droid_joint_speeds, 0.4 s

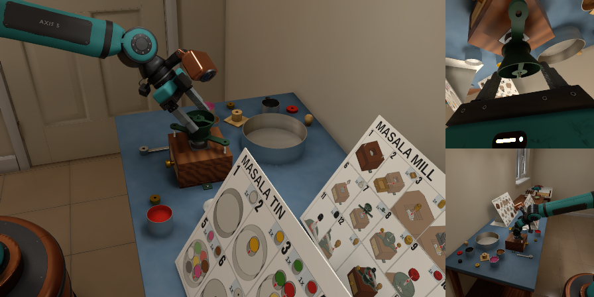R joints 8 -4 114 -34 38 52, 702 -166 161, 51 -41 -75, 63 78 0, 83. Camera 364 -1056 747, 34 74 -58, 91 -41 1

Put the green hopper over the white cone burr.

[0.00, 0.01, 0.03, -0.03, -0.03, 0.03, 0.33]
